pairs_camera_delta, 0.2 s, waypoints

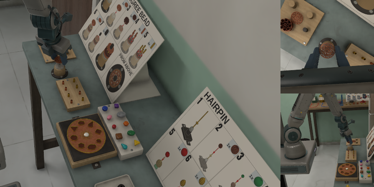R -290 -125 1367, 1 49 87, 87 43 -25, 37. Base. Camera 984, 15 -70 -70

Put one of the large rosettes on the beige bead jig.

position x=-2 y=+12 z=+12 grip=-4 | base forward=+0 left=+0 turn_left=+0.0
